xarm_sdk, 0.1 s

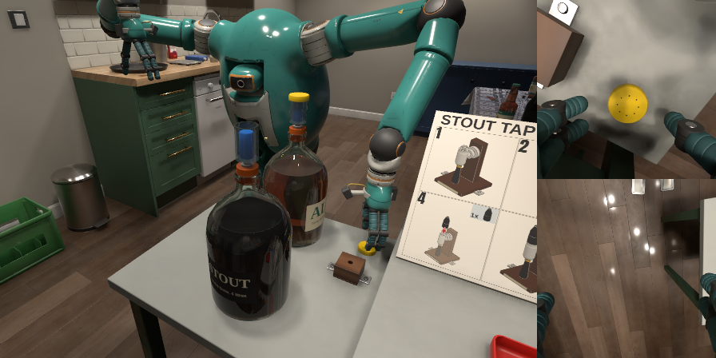R 388 -206 378, 0 0 -100, 0 100 0, 126, tips 0 -75 146, 12 74 147, -12 74 147. L 296 532 51, 2 0 -100, -83 -55 -1, 68, tips 0 43 145, 12 -42 147, -12 -42 147. Base. Camera 956 708 527, -72 -53 -45, -60 80 0
right.set_servo_cartesian([387.6, -206.4, 378.0, 180.0, 0.2, -179.9])
right.set_gripper_position(850)
right.move_thumb(0.0, -74.9, 145.6)
right.move_index(11.5, 73.6, 146.7)
right.move_middle(-11.5, 73.6, 146.7)
left.set_servo_cartesian([296.4, 531.7, 51.4, -179.3, -0.7, -56.6])
left.set_gripper_position(459)
left.move_thumb(0.0, 42.8, 145.5)
left.move_index(11.5, -42.3, 146.9)
left.move_middle(-11.5, -42.4, 146.9)
base.move(0.0, 0.0, 0.0)

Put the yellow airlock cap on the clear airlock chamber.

right.set_servo_cartesian([387.7, -206.1, 377.9, 180.0, 0.2, -179.9])
left.set_servo_cartesian([294.9, 530.2, 35.4, -178.7, -0.3, -57.1])
left.set_gripper_position(398)
left.move_thumb(0.0, 38.6, 145.5)
left.move_index(11.5, -38.0, 146.9)
left.move_middle(-11.5, -38.0, 146.9)
base.move(0.1, -0.2, 0.0)
